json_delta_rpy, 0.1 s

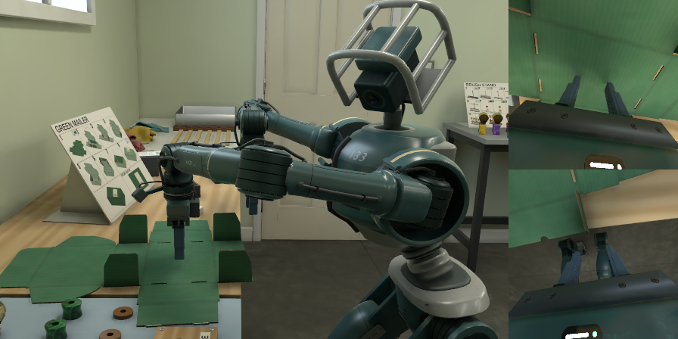R 327 -118 89, 0 0 -100, 3 -100 0, 46. L 501 14 34, 0 0 -100, 1 -100 0, 46. Base. Camera 462 1113 481, -11 -97 -23, -99 11 2

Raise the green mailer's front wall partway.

{"right": {"position": {"x": -0.4, "y": 0.5, "z": -0.8}, "grip": 0.05}, "left": {"position": {"x": -0.2, "y": 1.2, "z": 0.0}, "grip": 0.78}}
